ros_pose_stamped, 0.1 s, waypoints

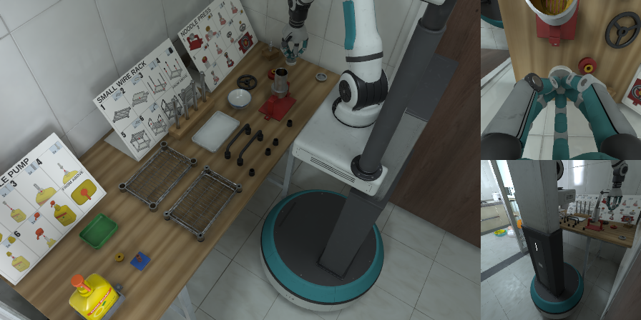R 439 -297 965, 1 -1 -100, 64 -77 1, 11, tips 0 -13 147, 12 -4 147, 8 11 147, -8 11 147, -13 -4 146. Base. Camera -117 936 2093, 32 -48 -82, -83 -56 1
pose: {position: {x: 0.4394, y: -0.2969, z: 0.9648}, orientation: {x: 0.940, y: 0.341, z: 0.002, w: 0.005}}
gripper: {position: 0.0107}
thumb: {thumb_x: 0.0000, thumb_y: -0.0131, thumb_z: 0.1468}
index: {index_x: 0.0125, index_y: -0.0040, index_z: 0.1470}
middle: {middle_x: 0.0077, middle_y: 0.0110, middle_z: 0.1465}
ring: {ring_x: -0.0080, ring_y: 0.0110, ring_z: 0.1471}
little: {little_x: -0.0133, little_y: -0.0041, little_z: 0.1463}
base: {forward: 0.0000, left: 0.0000, turn_left: 0.000}

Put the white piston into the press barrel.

pose: {position: {x: 0.4306, y: -0.2324, z: 1.0239}, orientation: {x: 0.941, y: 0.339, z: 0.001, w: 0.000}}
gripper: {position: 0.0000}
thumb: {thumb_x: 0.0000, thumb_y: -0.0031, thumb_z: 0.1408}
index: {index_x: -0.0003, index_y: 0.0000, index_z: 0.1399}
middle: {middle_x: 0.0008, middle_y: 0.0011, middle_z: 0.1396}
ring: {ring_x: 0.0009, ring_y: -0.0010, ring_z: 0.1391}
little: {little_x: -0.0024, little_y: -0.0011, little_z: 0.1403}
base: {forward: 0.0008, left: 0.0004, turn_left: 0.000}
